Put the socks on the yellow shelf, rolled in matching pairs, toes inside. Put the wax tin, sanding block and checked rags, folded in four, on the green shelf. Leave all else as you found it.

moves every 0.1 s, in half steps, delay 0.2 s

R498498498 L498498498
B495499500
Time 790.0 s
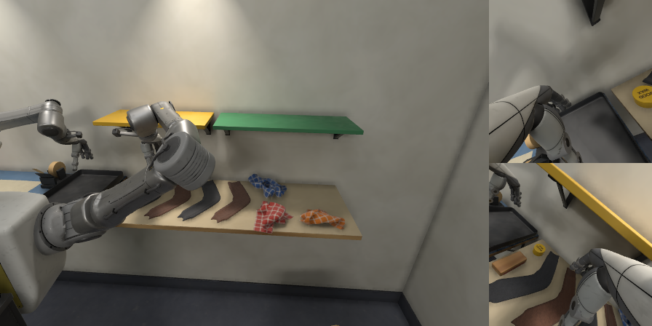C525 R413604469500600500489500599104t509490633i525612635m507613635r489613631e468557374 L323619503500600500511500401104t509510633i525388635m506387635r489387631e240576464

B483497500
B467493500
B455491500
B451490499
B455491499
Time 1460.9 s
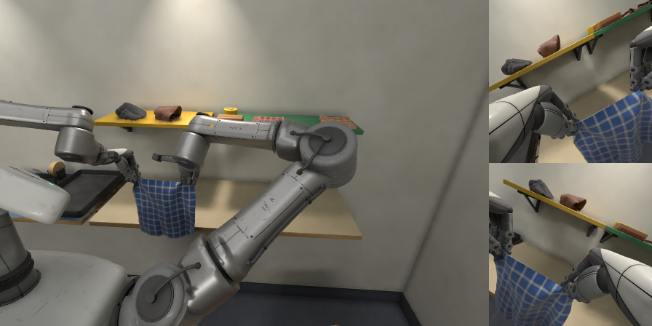C525 R452605434477595521504479598000t519554632i528559637m506547631r488551632e541548362 L409605437521596519491521403000t519449634i527441637m505452634r489449631e312539391

R499534506500504500500t503528484 L501534506t504466481
R501532515t503528484 L501532515t504466481
R501530525t503528484e491508523 L499530524t504466481
R501526533t503528484e489508524 L499526533t504466481
R502524539502500500500t503528484e490512527 L502524539t504466481
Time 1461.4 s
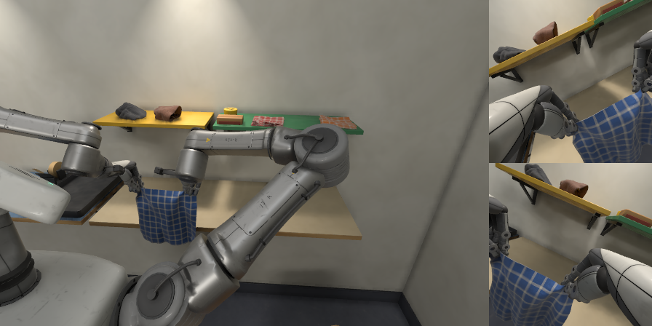C525 R453615437477595522507479598000t519554632i528559637m506547631r488551632e539550368 L409615440522596519493521403000t519449634i527441637m505452634r489449631e315543396

R503524542t503528484e492514529 L503524542502500498500t504466481
R505522544502500498500t503528484e490514529 L503522546t504466481
R503520544504500499500t503528484e490514529 L501522543t504466481
R502522541t503528484e490516529 L502522541502500500500t504466481
R502520539t503528484e490516527 L502520539504500499500t504466481
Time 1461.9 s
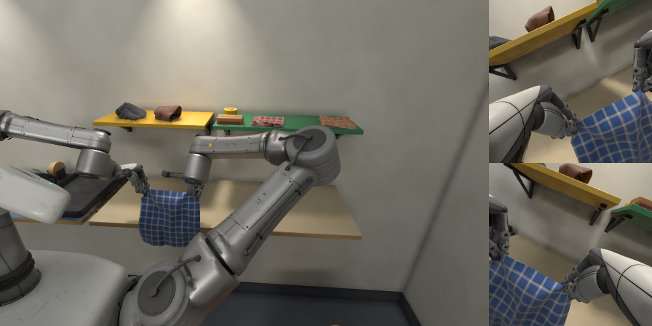C525 R454622448478595523507478597000t519554632i528559637m506547631r488551632e537553374 L410622452522595520493522403000t519449634i526441637m505452634r489449631e317548401

R502522537504500501500t503528484e488516526 L502520537t504466481
R502520537t503528484 L502522537504500499500t504466481
R502520539504502499500t503528484 L502520539t504466481
R502520539504502499500t503528484 L502520539504498499500t504466481
R502518539504500499500t503528484 L502518539t504466481
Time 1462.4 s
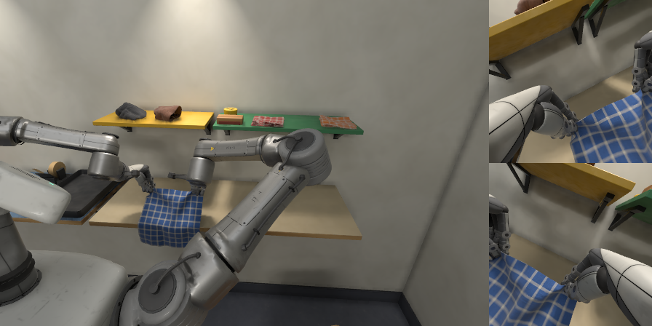C525 R455629459477594525507476597000t519554632i528559637m506547631r488551632e534557381 L410628463523595522493524403000t519449634i526441637m505452634r489449631e319553406

R502518539504500501500t503528484 L502518539504500499500t504466481
R504516540504500501500t503528484 L502516539t504466481
R502516537504500499500t503528484 L502518539504500501500t504466481e517516516
R502514537t503528484 L502516537t504466481
R504516540504502501500t503528484 L502514539504500499500t504466481
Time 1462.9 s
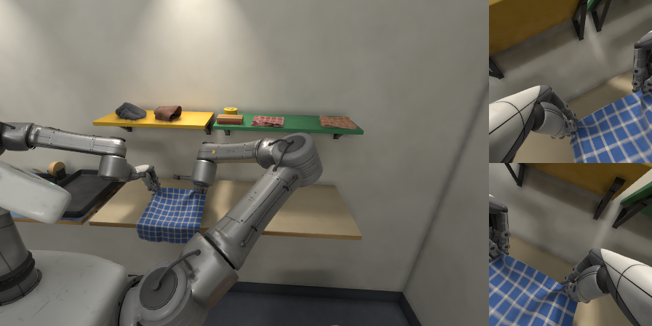C525 R455634471478594527507474596000t519554632i528559637m506547631r488551632e531561387 L411634474523594524493526404000t519449634i526441637m505452634r489449631e323558410

R503516544t503528484 L501516543t504466481
R503516546504500501500t503528484 L503516546t504466481
R503516546t503528484 L503514546504500499500t504466481m501507496
R503514544504500499500t503528484e476512526 L503514544t504466481
R503512544t503528484e476514526 L501514543t504466481
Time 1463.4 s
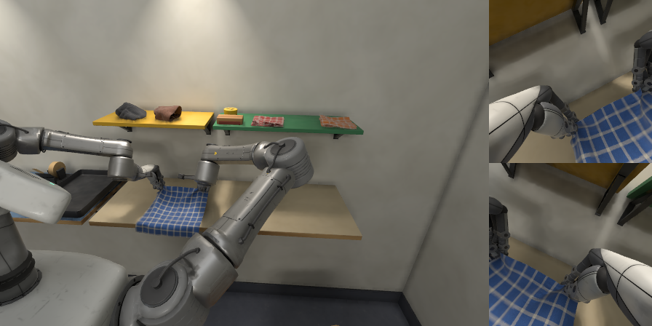C525 R456639483478593529507471596000t519554632i528559637m506547631r488551632e528566393 L412638486523594526493528404000t519449634i527441637m505452634r489449631e326564414

R502510539t503528484e481520525 L500512541t504466481
R501512535502500500500t503528484e481520523 L501512535504498501500t504466481
R502508529t503528484 L502508529t504466481
R502504521t503528484 L502504521502500498500t504466481
R500500510t503528484 L500500510t504466481
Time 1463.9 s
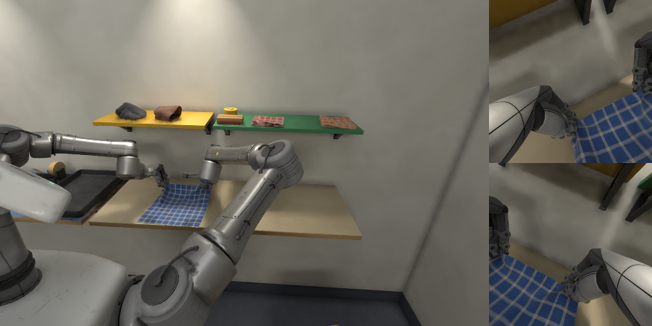C525 R457643494478593531506470595000t519554632i528559637m506547631r488551632e523569398 L413642497522593528493530405000t519449634i527441637m505452634r489449632e331569418

R500498502502500500500t503528484 Lt504466481
R498498498t503528484 Lt504466481
Rt503528484 Lt504466481
Rt503528484 Lt504466481
Rt503528484 Lt504466481
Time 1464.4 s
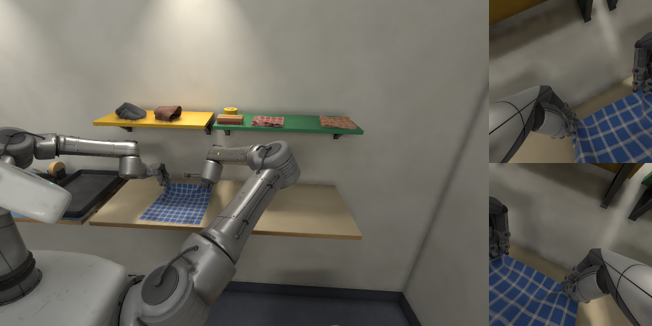C525 R457643496478592531506469595000t519554632i528559637m506547631r488551632e522570398 L413643500523593529493531405000t519449634i527441637m505452634r489449632e331569418

Rt503528484 Lt504466481
Rt503528484 Lt504466481
Rt503528484 Lt504466481
Rt503528484 Lt504466481
Rt503528484 Lt504466481
Rt503528484 Lt504466481
Rt503528484 Lt504466481
Rt503528484 Lt504466481
Rt503528484 Lt504466481
Rt503528484 Lt504466481
Rt503528484 Lt504466481
Rt503528484 Lt504466481
Rt503528484 Lt504466481
Rt503528484 Lt504466481
Rt503528484 Lt504466481
Rt503528484 Lt504466481
Rt503528484 Lt504466481
Rt503528484 Lt504466481
Rt503528484 Lt504467481
Rt503528484 Lt504467481
Rt503528484 Lt504467481
Rt503528484 Lt504467481
Rt503528484 Lt504467481
Rt503528484 Lt504467481
Rt503528484 Lt504467481
Rt503528484 Lt504467481
Rt503528484 Lt504467481
Rt503528484 Lt504467481
Rt503528484 Lt504467481
Rt503528484 Lt504467481
Rt503528484 Lt504467481
R498492491t503528484 L500494492t504467481
R497486485t503528484 L499486485t504467481
R497478477t503528484 L497478477t504467481
R498476473t503528484 L496476472t504467481
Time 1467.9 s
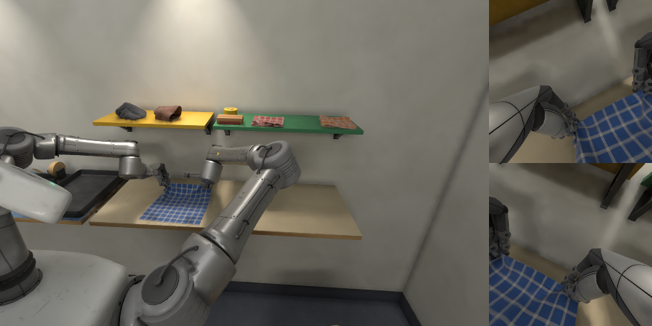C525 R457642495478592531506469595000t519554632i528559637m506547631r488551632e523569398 L413642499523593529493531405000t519449634i527441637m505451634r489449632e331569418

R496476471498500500500t503528484 L496476471498500502500t504467481
R494476470t503528484 L496478469t504467481
R494482468t503528484 L495482466t504467481
R495486466498500502500t503528484 L495486466498500500500t504467481
R495490466t503528484 L494492468t504467481e493486492
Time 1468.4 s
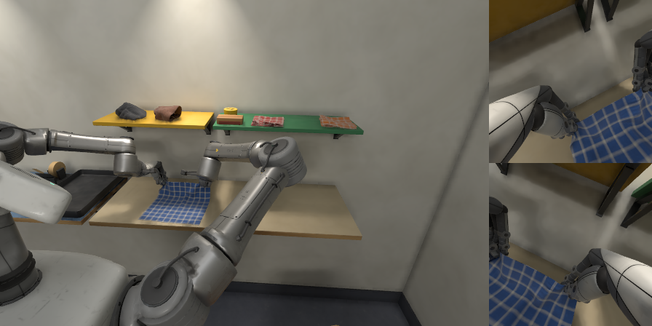C525 R456637488478593531506470595000t519554632i528559637m506547631r488551632e526565394 L412636491523593528493530405000t519449634i527441637m505451634r489449632e327564415

R495496466498500500500t503528484 L495496466t504467481
R495500464498500500500t503528484 L495498464498500502500t504467481
R496500462t503528484 L495500464t504467481
R494500460498500500500t503528484 L495500464498500500500t504467481
R494500460496500499500t503528484e502490492 L496500462t504467481
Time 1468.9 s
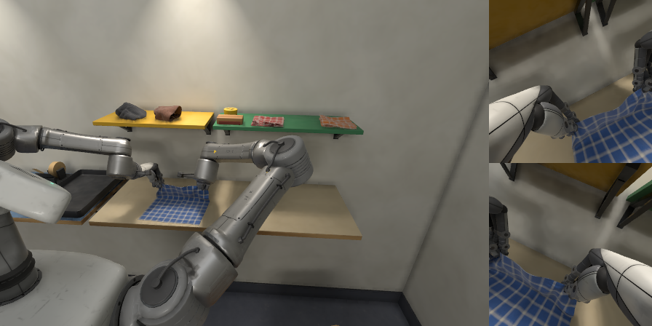C525 R455636479478593530507471596000t519554632i528559637m506547631r488551632e529563390 L411636482523594527493529404000t519449634i527441637m505451634r489449632e324560412

R494500462t503528484 L496500460496500501500t504467481
R496500462t503528484 L494502462t504467481
R495500464498500502500t503528484 L495502464t504467481
R495502464496500501500t503528484 L495502466498500500500t504467481
R495506464t503528484 L497504467496502499500t504467481
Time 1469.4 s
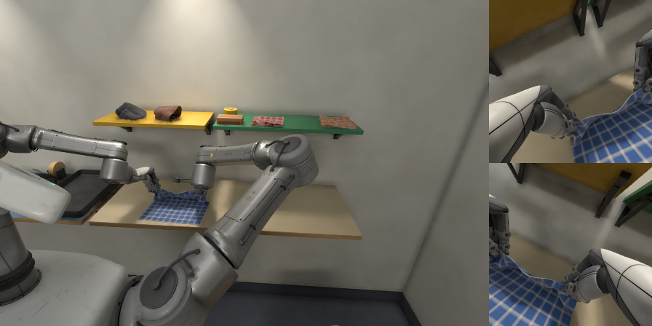C525 R454636469478593528507473596000t519554632i528559637m506547631r488551632e531562387 L410636473522594525494527404000t519449634i527441637m505451634r489449632e321559410

R493508464496500499500t503528484 L497508465t504467481
R495512464t503528484 L495512464496500501500t504467481
R495516464496500499500t503528484 L495516464t504467481
R495518464t503528484 L495518464496500501500t504467481
R495518466496500501500t503528484 L497518467t504467481
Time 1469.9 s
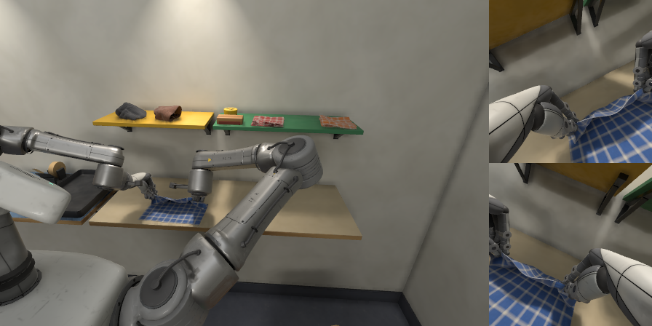C525 R453640460478594525507476597000t519554632i528559637m506547631r488551632e533562385 L409639464523595522493524403000t519449634i527441637m505451634r489449632e319559409

R494518468t503528484 L496516471496500499500t504467481e504502503
R496516472496500499500t503528484 L497516475t504467481
R497512477t503528484 L496512479498500502500t504467481
R497508483t503528484 L497510483498500502500t504467481
R500504492t503528484 L498504489t504467481
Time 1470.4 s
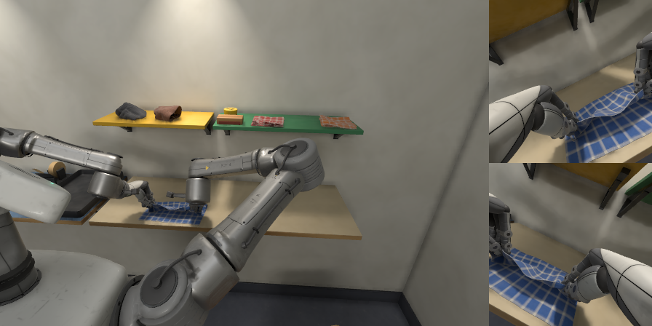C525 R452644452478595522507479598000t519554632i528559637m506547631r488551632e534563386 L408644457522596519493521403000t519448634i527441637m505451634r489449632e319559410

R499500496t503528484 Lt504467481
Rt503528484 Lt504467481
Rt503528484 Lt504467481
Rt503528484 Lt504467481
R501500496502502500500t503528484 L498500498502500500500t504467481
R499504494504502499500t503528484 L499502496506498501500t504467481
R500506492509502496500t503528484 L499506494510498502500t504467481
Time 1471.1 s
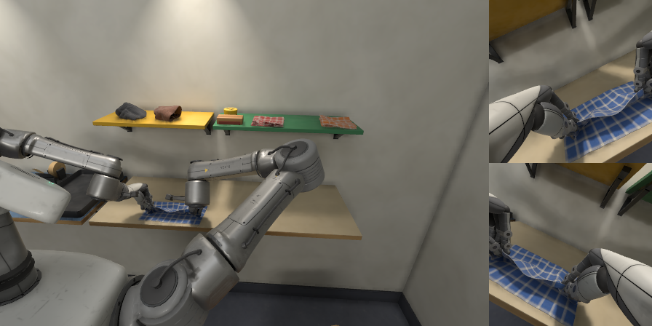C525 R452645451478595522507479598000t519554632i528559637m506547631r488551632e534564386 L408645456522596519493521402000t519448634i527441637m505451634r489449632e319560410

R500508492511504496500t503528484e491506512 L498508491511496504500t504467481
R500510492511504496500t503528484 L498508491511496504500t504467481
R500508492511504494500t503528484 L498508491513496505500t504467481
R500508490511504494500t503528484 L498508491513496505500t504467481
R498508489511504496500t503528484 L498508491511496504500t504467481
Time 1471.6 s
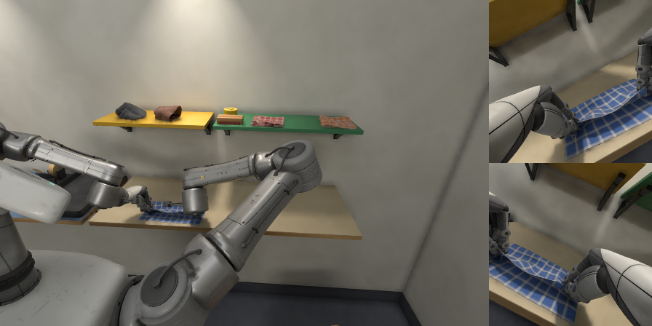C525 R452647450481593530508471595000t519554632i528559637m506547631r488551632e533566388 L407646455519594528495529405000t519449634i527441637m505451634r489449632e323561412

R499506494509502496500t503528484 L498506491508496502500t504467481
R499504496507502497500t503528484 L497502495506498501500t504467481
R499500496504502499500t503528484 L499500496504500501500t504467481
Rt503528484 Lt504467481
Rt503528484 L500500498t504467481
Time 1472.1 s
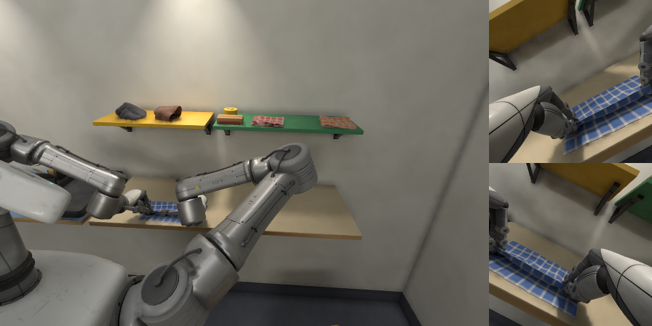C525 R453649449485591538510463592000t519554632i528559637m506547631r488551632e531568391 L407648454516592536496537407000t519449634i527441637m505451634r489449632e326563414

Rt503528484 Lt504467481
Rt503528484 Lt504467481
Rt503528484 L498498498t504467481
Rt503528484 Lt504467482i493525489
Rt503528484 Lt502477488i495518492m501501498r500495501
Rt503528484 L499498496t498502498i498498499m502484502r500483501
Rt503528484 L499498496498500500500t496520501i498483499m502470504r500474500
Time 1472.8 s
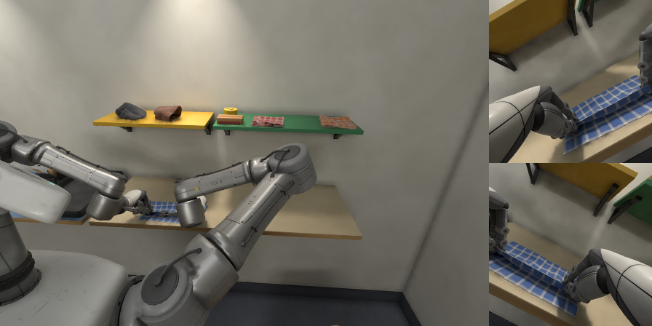C525 R453649449485591539510462592000t519554632i528559637m506547631r488551632e531568391 L407648454516592536496537407000t519448634i527441637m505451634r489448632e326563414

Rt503528484 L499498496t495529501i499481498m501474502r500480500
Rt503528484 L497496493496500501500t494538503i498483497m501474503r500490499
Rt503528484 L498496491496500501500t495529501i499491499m501481500r500494499
Rt503528484 L498496491496500501500t499509500i500498500m500494500
Rt503528484 L496496489494502501500t500499500m500499500
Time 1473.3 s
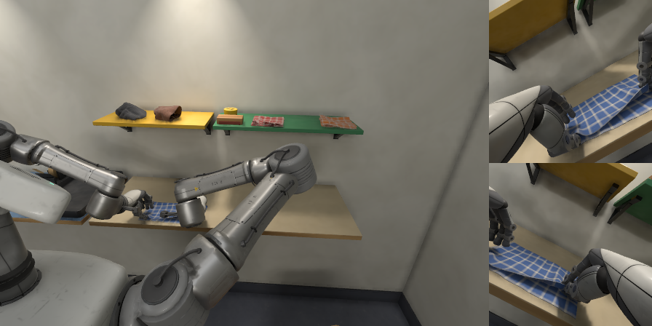C525 R453649449485591539510462592000t519554632i528559637m506547631r488551632e531568391 L407648452515593534496535406044t514480634i524418635m507421635r489424631e325562413

Rt503528484 L496494489494502499500t501496500i500502500
Rt503528484 L497494487492502498500i500501500m500502500
Rt503528484 L497494487492502500500t500498500
Rt503528484 L497494487494502501500
Rt503528484 L497492487494502501500
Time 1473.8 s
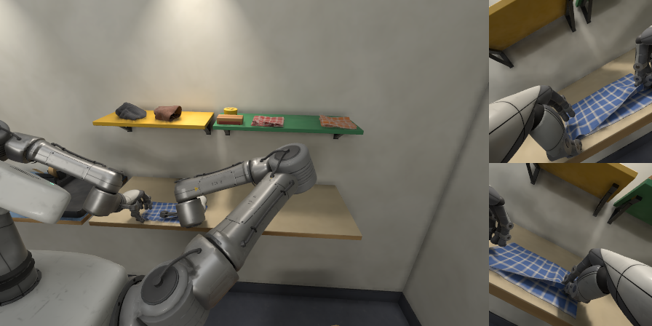C525 R453649449485591539510462592000t519554632i528559637m506547631r488551632e531568391 L406647449516595527495529404043t514479634i525420635m507420635r489420631e323560412

Rt503528484 L497494485492502500500
Rt503528484 L497494487494502501500
Rt503528484 L496496491496502501500
Rt503528484 L497496493
Rt503528484 L499498496498500500500
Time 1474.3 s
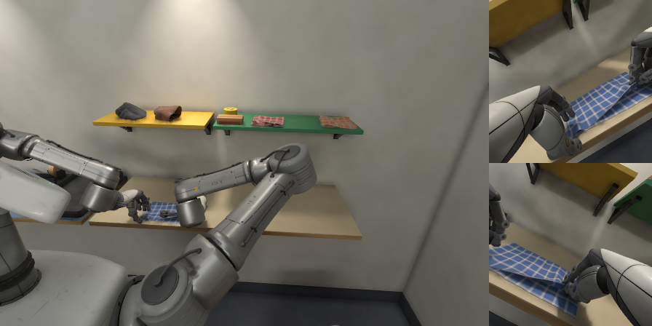C525 R453649449485591539510462592000t519554632i528559637m506547631r488551632e531568391 L405646446515596522493523403041t514478634i525420635m507420635r489420631e321559410

Rt503528484 L500498498
Rt503528484
Rt503528484
Rt503528484
Rt503528484 L496496497
Rt503528484 L489492496500502500500
R498498498500500498500t503528484 L479488493500504500500
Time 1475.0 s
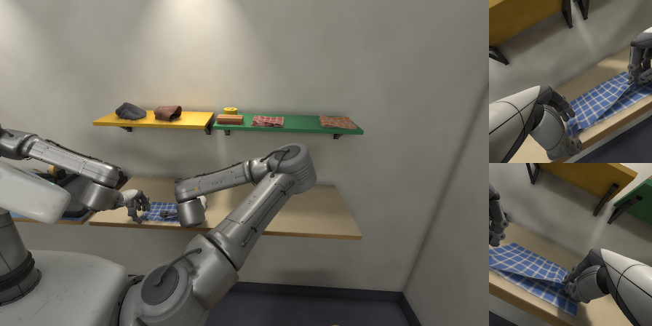C525 R453649449485591539510462592000t519554632i528559637m506547631r488551632e531568391 L405646446516596521493522403041t514478634i525420635m507420635r489420631e321558410

Rt503528484 L471484492500504498500
R498498498501502496500t503528484 L465482491498506498500e457488471
R498498498499502496500t503528484 L461480490498508500500
R498498498499502496500t503528484 L459476489498508500500
R498498500499502496500t503528484 L457476489498510498500
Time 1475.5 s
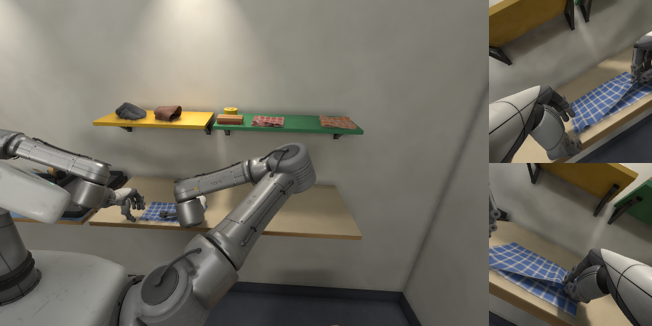C525 R453649449487591539510462592000t519554632i528559637m506547631r488551632e530568391 L399643444517596520489522403041t514478634i525420635m507420635r489420631e311555403

R498498500499502494500t503528484 L451476488498512498500
R496496497500504492500t503528484 L444474484496514499500
R496496497500506490500t503528484 L439472481494516499500
R495494497499506485500t503528484 L433470478494520499500
R495496497498508481500t503527484 L430470475495522497500e424510406
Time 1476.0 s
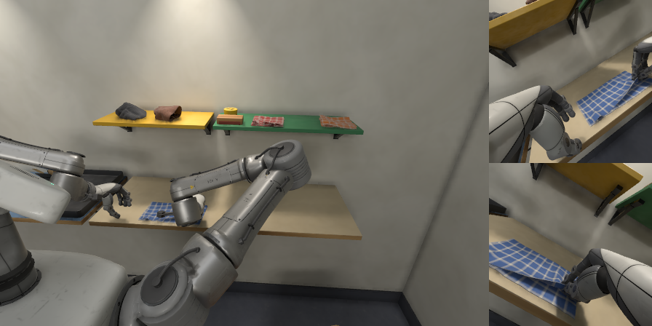C525 R452649449493592538510463592000t519554632i528560637m506547631r488551632e526566394 L386636441520597516479520404041t514478634i525420635m507420635r489420631e292555387

R495496497498508481500t503527484 L432472475496520497500
R495496497498508481500t503527484 L437474479496518497500
R496496497498508481500t503527484 L445476480496516497500
R496496497498508481500t503527484 L450478483498516498500
R496496497498508481500t503527484 L454480486498514498500
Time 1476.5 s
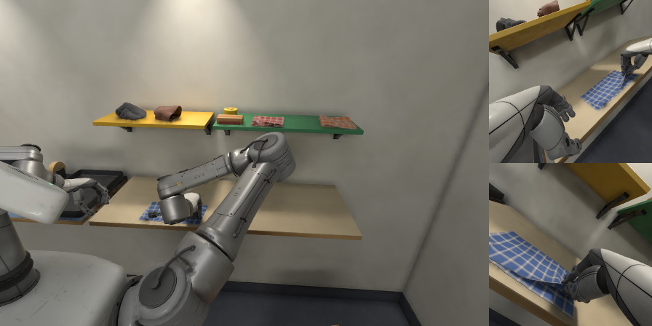C525 R452648448509593537510463592000t519555632i528560637m506547631r488551632e518564398 L370630435524597509464518409041t514478634i525420635m507420635r489420631e277558367

R496498497500508482500t503527484 L458482487498512498500
R496498497499506485500t503527484 L466486489500510498500
R498498498498504489500t503526485 L477490491500508500500
Rt502525485 L493494494
Rt502525485
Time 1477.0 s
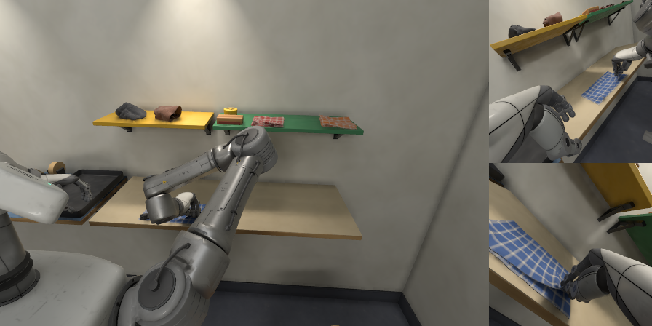C525 R451647448527590534510463592000t520557631i529560637m506547631r488551632e506561404 L357625432527596506453518414041t514478634i525420635m507420635r489420631e267568351

Rt502525485
Rt502525485
Rt502525485
Rt502525485
R503500496t502525485 L505498497
R505500497t502525485 L505500497
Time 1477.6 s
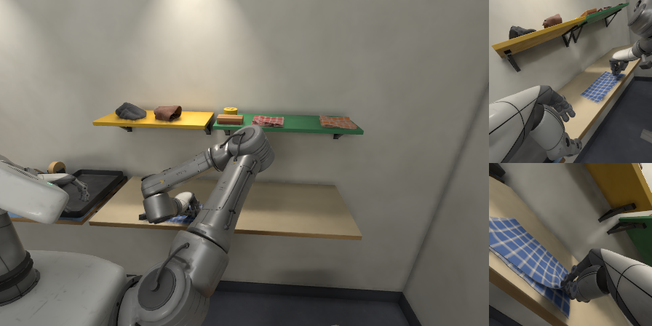C525 R451647448528590533510463592000t520557631i529561637m506547631r488551632e506561404 L357625431527596505452518414041t514478634i525420635m507420635r489420631e267568351

Rt502525485
Rt502525485
Rt502525485
Rt502525485
Rt502523486i491473488r500501500
Rt500509494i494485494m500508502r500508501
R501498496t496483502i496503498m501523505r500520501
R501498494498500502500t494465504i497517498m501527505r500527500
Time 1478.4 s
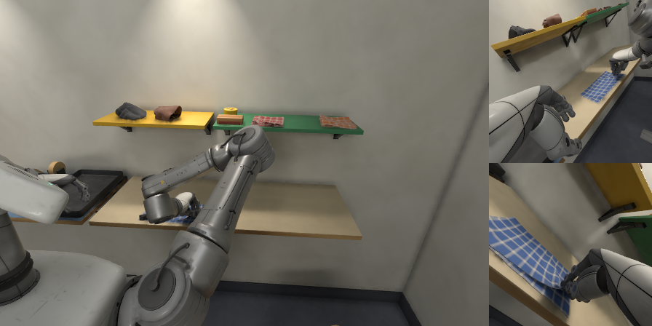C525 R452647448528590533510463592000t520557631i529561638m506547631r488552632e506561404 L357625431527596505452518414041t514478634i525420635m507420635r489420631e267568351

R502496492t494464504i497520498m501527503r500520499
R502496492496500501500t496474502i498517499r500511499
R502498490494500499500t499491500i499507500m500507500
R500498490494498501500t500499500i500501500
R501496488494498501500
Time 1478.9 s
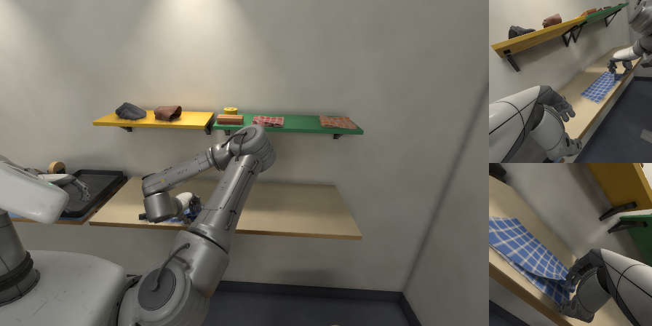C525 R451647446528591531510466593044t514520634i524581635m507580635r488580632e507561403 L357625431527596505452518414041t514478634i525420635m507420635r489420631e267568351

R501496486494498501500
R501496486494498501500
R501496486494498501500
R501494486494498501500
R501494486491498502500
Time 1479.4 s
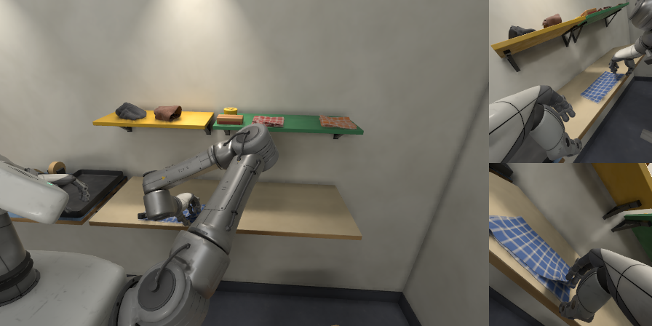C525 R451647443527593526508471595042t514521634i525580635m507580635r488580632e509559402 L357625431527596505452518414041t514478634i525420635m507420635r489420631e267568351

R501494486491498502500
R501494488
R500496490496500499500
R501498494
hold
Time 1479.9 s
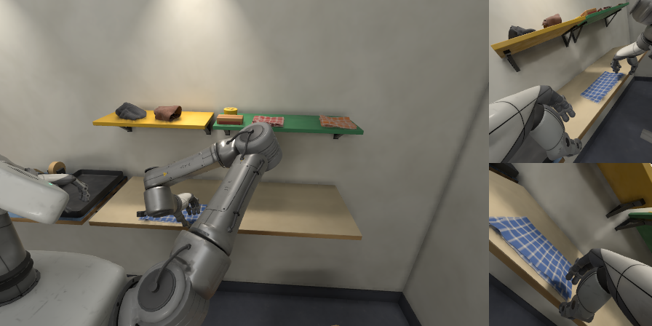C525 R451646440526594521507477597042t514521634i525580635m507580635r488580632e510558400 L357625431527596505452518414041t514478634i525420635m507420635r489420631e267568351

R502498498
hold
R500498500t500499500i500502500m500502500r500502500
R495496505497504504500t499495500i500505500m500505500r500506500
R492494511496510507500t499492500i500508500m500508500r500509500
R486492516494516509500
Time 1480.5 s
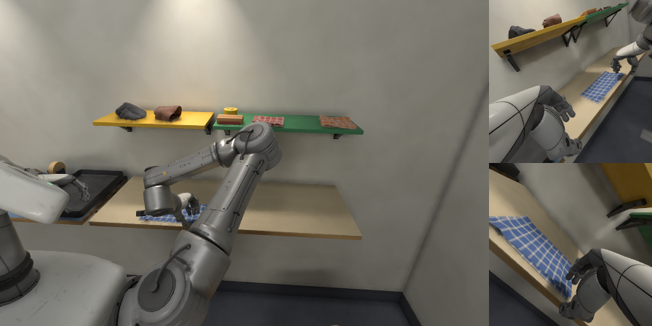C525 R450645440526595519508478597045t514520634i525582635m507582636r488582632e510558400 L357625431527596505452518414041t514478634i525420635m507420635r489420631e267568351

R484490519492518509500e479500510
R479488522492520511500
R479486524493524513500
R479490524495526513500
R479490524495526513500
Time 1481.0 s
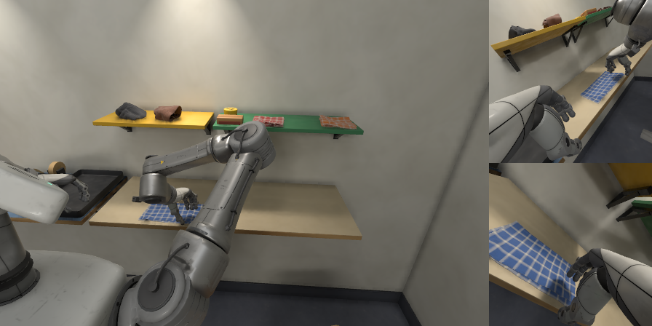C525 R446643445520597509525486596058t512514634i525588635m507588636r488589632e507558402 L357625431527596505452518414041t514478634i525420635m507420635r489420631e267568351

R477492524496524511500
R477494522498524510500
R475498521500526508500
R473500521500528508500
R471500520501528506500
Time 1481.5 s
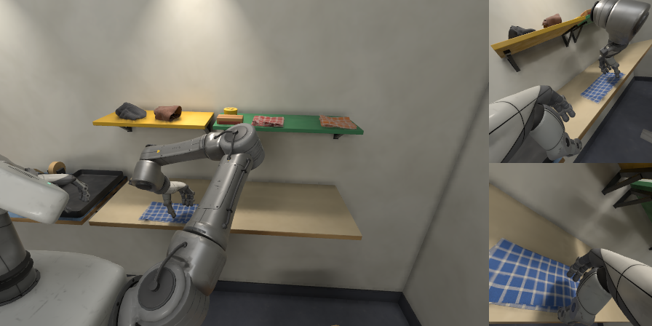C525 R438642452511599501550493586058t512514634i525588635m507588636r488589632e498562407 L357625431527596505452518414041t514478634i525420635m507420635r489420631e267567351

R471500520503530507500
R469502520503532507500
R469502520503532505500
R469502520503530505500
R470504518503528505500
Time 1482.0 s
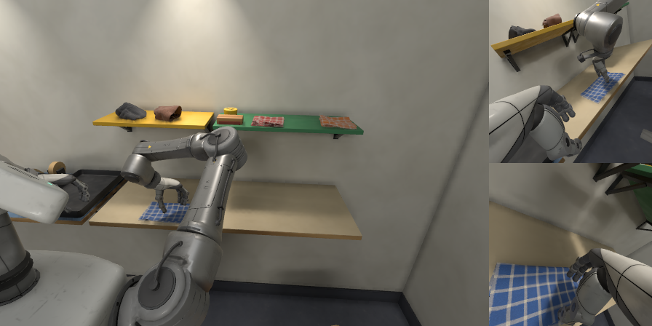C525 R430643457506600500571496571058t512514634i525588635m507588636r488589632e488565411 L357625431527596505452518414041t514478634i525420635m507420635r489420631e267567351

R474504515503526505500
R479504512502522502500
R484506507502516502500
R489508506502512500500
R493510503502508500500
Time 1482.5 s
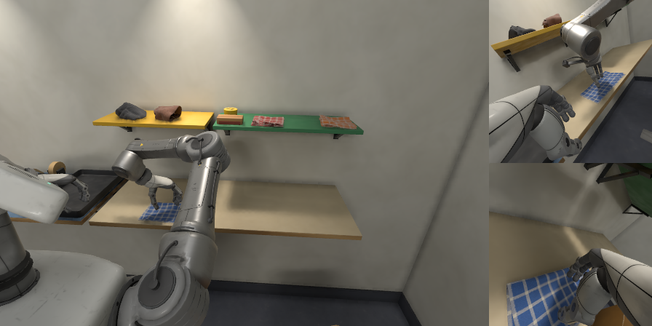C525 R422644462502600501586498551058t512514634i525588635m507588636r488589632e475570415 L357625431527596505452518414041t514478634i525420635m507420635r489420631e267567351

R496516501502506500500
R498522498
R498526498500502500500
R500522500
R500518500500502500500
